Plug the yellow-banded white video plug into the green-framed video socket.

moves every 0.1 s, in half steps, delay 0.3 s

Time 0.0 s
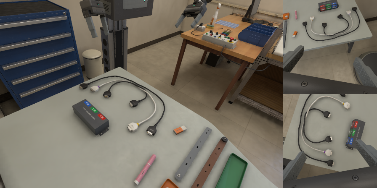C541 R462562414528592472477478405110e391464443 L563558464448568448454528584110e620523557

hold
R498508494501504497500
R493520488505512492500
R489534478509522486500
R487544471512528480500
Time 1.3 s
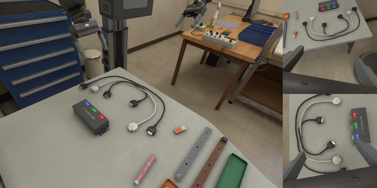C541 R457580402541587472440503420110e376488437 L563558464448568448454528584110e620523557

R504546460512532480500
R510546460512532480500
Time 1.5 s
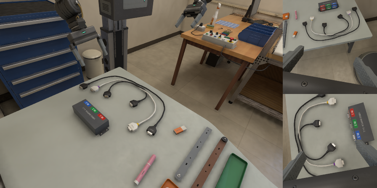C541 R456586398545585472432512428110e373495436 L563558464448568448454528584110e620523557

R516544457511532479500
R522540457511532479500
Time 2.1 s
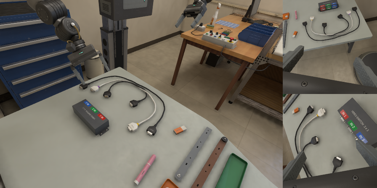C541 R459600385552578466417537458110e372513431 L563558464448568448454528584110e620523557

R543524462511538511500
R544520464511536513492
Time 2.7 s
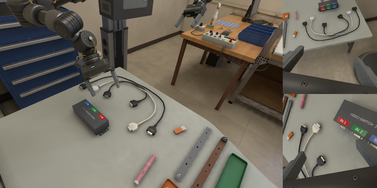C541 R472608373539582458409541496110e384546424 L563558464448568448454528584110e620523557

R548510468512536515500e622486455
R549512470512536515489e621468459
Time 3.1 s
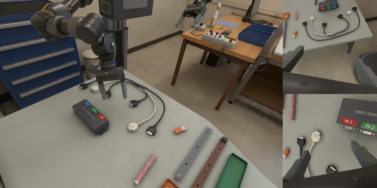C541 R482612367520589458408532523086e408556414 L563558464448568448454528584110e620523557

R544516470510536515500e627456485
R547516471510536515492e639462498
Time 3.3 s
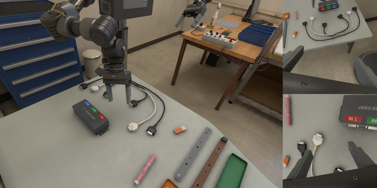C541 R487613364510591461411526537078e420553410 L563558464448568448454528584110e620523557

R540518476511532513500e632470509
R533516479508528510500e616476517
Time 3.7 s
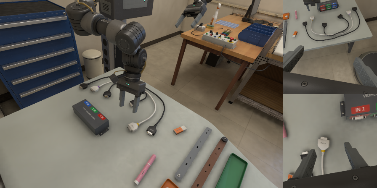C541 R497617357492594468421513560062e447544407 L563558464448568448454528584110e620523557

R532500466496514500500e601498540
R514514486501512504500e578504536
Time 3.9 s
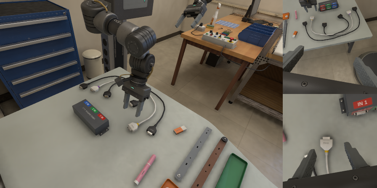C541 R500618355486595472427509568062e460541408 L563558464448568448454528584110e620523557

R503534507507510508500e533518519
R500536511509510507500e490532502
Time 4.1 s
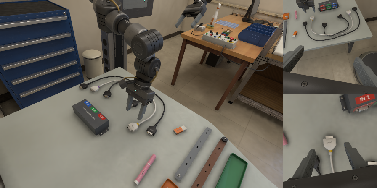C541 R503619352483595473432508573062e472540412 L563558464448568448454528584110e620523557

R496526500507512506500e473542496
R488528496506512504500e478540500
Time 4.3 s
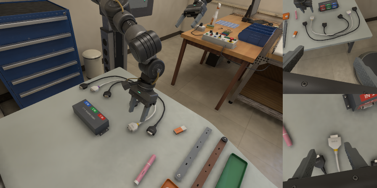C541 R504620352481595475435506576062e481540416 L563558464448568448454528584110e620523557

R492526497503508503500e491530504
R499514498e496514501
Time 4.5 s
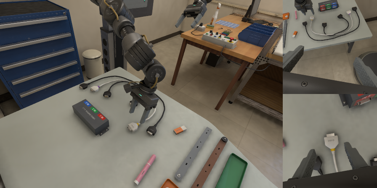C541 R505623352478595479438503578062e481542417 L563558464448568448454528584110e620523557

Re501506502
hold
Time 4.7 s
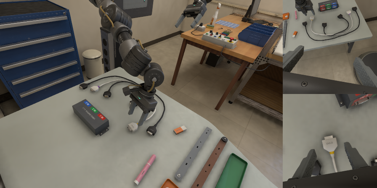C541 R503626352475595482441500581062e478546416 L563558463448568448454528584110e620523557

hold
R496512495
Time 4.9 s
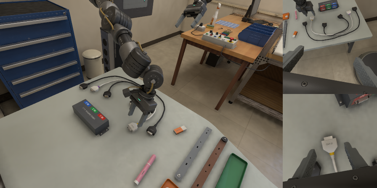C541 R504627352475595482441500581062e478548417 L563558464448568448454528584110e620523557

R493524492500498500500e486532503
R491536493e485540506
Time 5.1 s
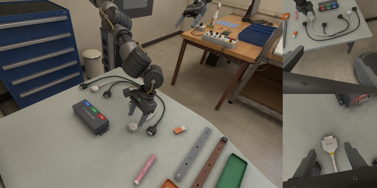C541 R504627352475595482441500581062e478548417 L563558464448568448454528584110e620523557

R490538491e486538508
R493534494e495530508
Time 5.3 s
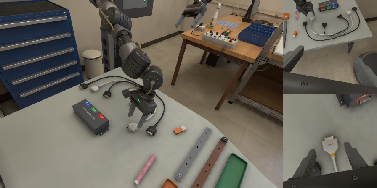C541 R503629351475595482441500581062e478549417 L563558464448568448454528584110e620523557

R496526495
R499518496497498499500
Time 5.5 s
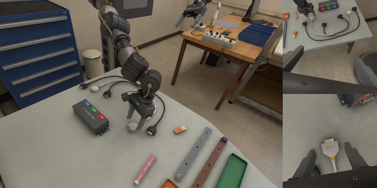C541 R502633351475595482441500581062e476553417 L563558464448568448454528584110e620523557

R497512499e497516503
R497508499e495512504
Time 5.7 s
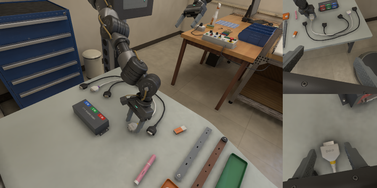C541 R501636350475595482441499581062e476556418 L563558464448568448454528584110e620523557

Re501506502
R500500500
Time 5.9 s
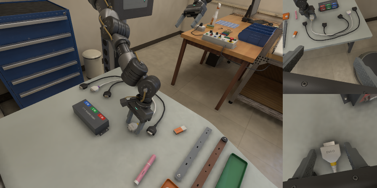C541 R501638350475595481440500580062e476557419 L563558464448568448454528584110e620523557

R500498500500500500460
R500498500500500500460
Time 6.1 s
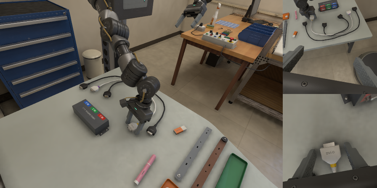C541 R501638350476595481440500580062e475558419 L563558464448568448454528584110e620523557

R500500500500500500460
R498500501500500500460
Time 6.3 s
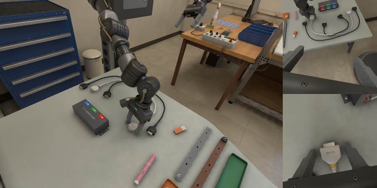C541 R501638350476595481440500580062e475559419 L563558464448568448454528584110e620523557

R500500500500500500460
hold
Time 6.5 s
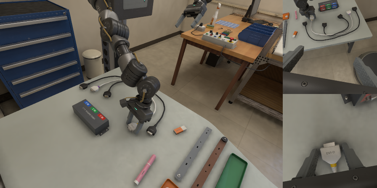C541 R501638350476595481440500580045e475559419 L563558464448568448454528584110e620523557

hold
hold
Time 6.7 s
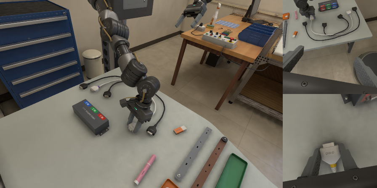C541 R501638350476595481440500580039e475559419 L563558464448568448454528584110e620523557

R497488503e482514498
R496474506e471520496
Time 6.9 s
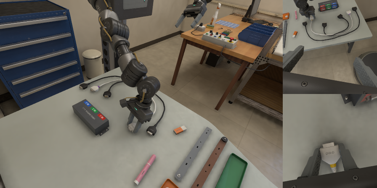C541 R501638350476595481440500580039e476559419 L563558464448568448454528584110e620523557

R490458508500498500500
R490448513502496499500
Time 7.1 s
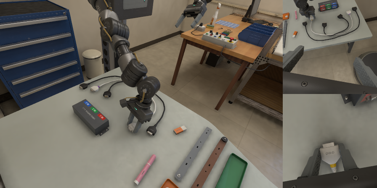C541 R501638350476595481440500580039e476559419 L563558464448568448454528584110e620523557

R479440519502494499500
R472440528502492499500
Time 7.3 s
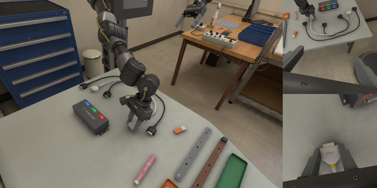C541 R501635350476595481440501580039e472561419 L563558464448568448454528584110e620523557

R456456536501490502500e478556519
R445480541501490502500e496580545
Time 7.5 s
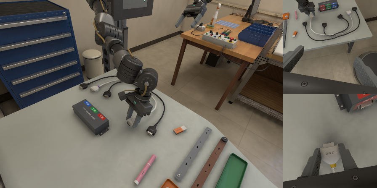C541 R500629351476595480438501579039e469563418 L563558464448568448454528584110e620523557

R439502541501492502500e504598565
R437510542501494502500e494606579
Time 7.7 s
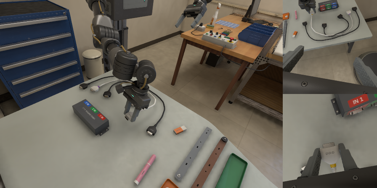C541 R496623354477595479436501577039e465566418 L563558464448568448454528584110e620523557

R435514547501492504500e475606585
R434512551501490502500e458594581
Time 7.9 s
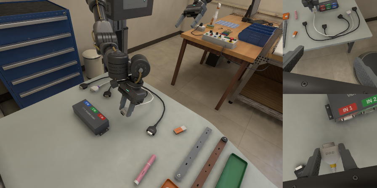C541 R491622358478595478433502574039e464574422 L563558464448568448454528584110e620523557

R436516551500490500500e455576571
R438522545500490500500e459558561
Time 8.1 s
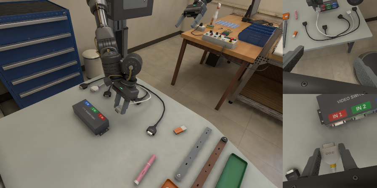C541 R484623362478595478432501573039e464584430 L563558463448568448454528584110e620523557

R449530535501492502500e466542545
R464536523501494502500
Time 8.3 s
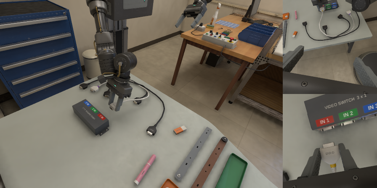C541 R477624368479595477429501571039e460594438 L563558464448568448454528584110e620523557

R479534512
R488528507
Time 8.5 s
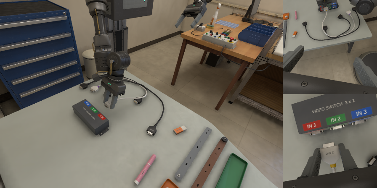C541 R471627372480595477427501568039e456600445 L563558464448568448454528584110e620523557

R493516505
hold
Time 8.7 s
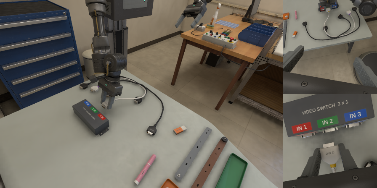C541 R468631374479595476426500567039e453604448 L563558464448568448454528584110e620523557

R500500500
R502500499502498499500
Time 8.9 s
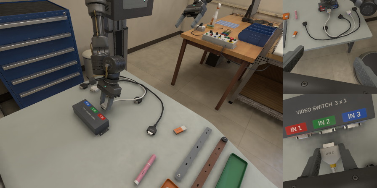C541 R467633374479595476426500567039e451605450 L563558464448568448454528584110e620523557

hold
hold
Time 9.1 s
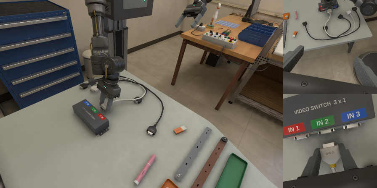C541 R467634374479595476426500567039e450605450 L563558464448568448454528584110e620523557

hold
hold
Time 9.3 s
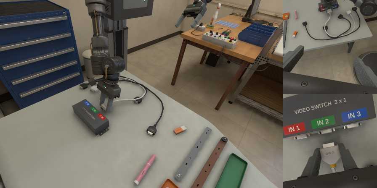C541 R467634374480595477426500567039e450605450 L563558464448568448454528584110e620523557

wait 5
R492504495
R485508489
R483506485
R488502485
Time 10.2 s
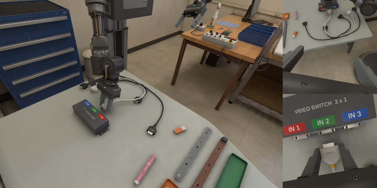C541 R467634374480595477425500567039e450605450 L563558464448568448454528584110e620523557

R491498488
R493498492500500500500
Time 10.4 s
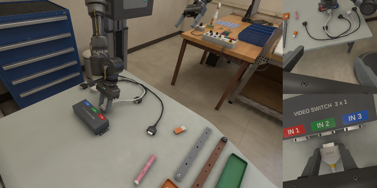C541 R465635373480595477425500567039e449605449 L563558464448568448454528584110e620523557

R491498493
R491500493
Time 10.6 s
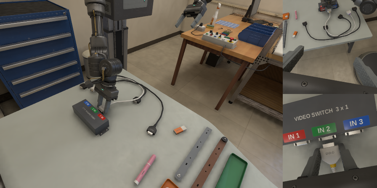C541 R464635372480595477425500567039e448604448 L563558464448568448454528584110e620523557

hold
hold
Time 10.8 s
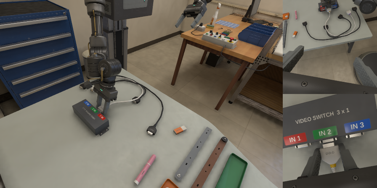C541 R463635371480595477426500567039e448604447 L563558464448568448454528584110e620523557

hold
R492498490
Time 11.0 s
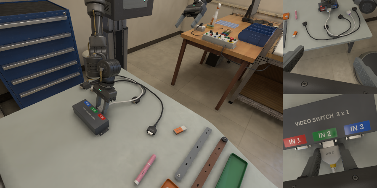C541 R463635370480595478426500567039e447603447 L563558464448568448454528584110e620523557

R489500487496500501500
R487500484
R485500482495500504500
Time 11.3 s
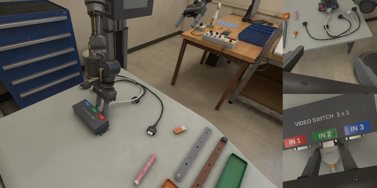C541 R463635370480595478426500567039e447603447 L563558464448568448454528584110e620523557

R483500479
R484500481494498502500
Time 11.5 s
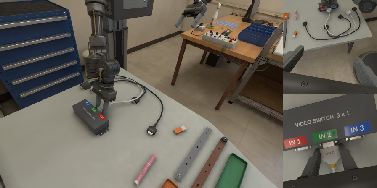C541 R462635370480596478426500567039e447603446 L563558464448568448454528584110e620523557

R484500481494498502500
hold
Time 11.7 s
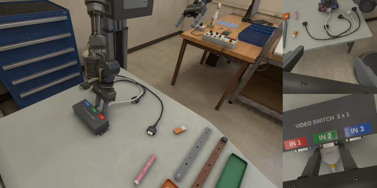C541 R462635369480595478426500567039e446603446 L564558464448568448453528584110e620523557

R489500487496500501500
R496498495498500501500
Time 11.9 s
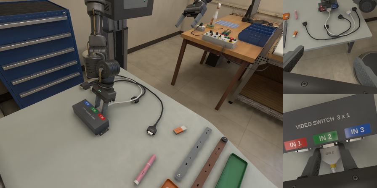C541 R462635369479595478426500567039e446603446 L564558464448568448454528584110e620523557

R500498500
R503498503498498501500
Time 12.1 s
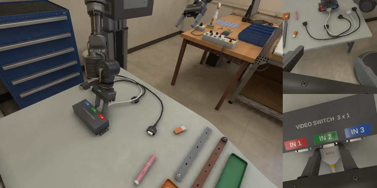C541 R462635369479595477426500567039e446603446 L564558465448568448453528584110e620523557

R503498503
R501498504500500500500
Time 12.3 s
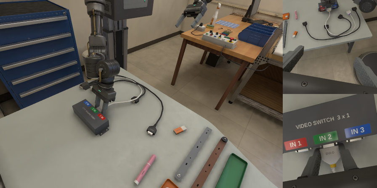C541 R462635369480595478426500567039e447603446 L563558464448568448454528584110e620523557

R504498505
hold
